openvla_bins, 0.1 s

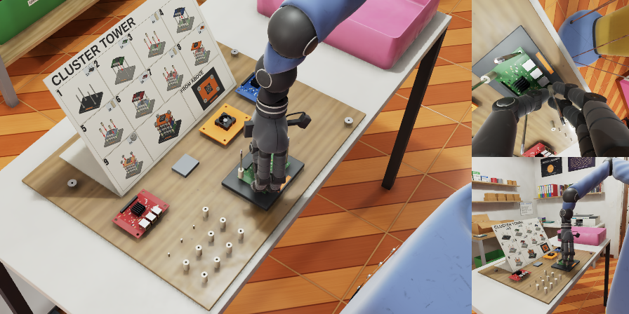R 55 48 1273, -7 77 63, 24 63 -74, 0, tips 0 -13 176, 15 13 178, -15 6 176. Camera 1088, 0 -62 -78

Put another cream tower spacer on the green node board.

128 128 128 128 128 128 0 128 127 128 128 129 129 128 128 128
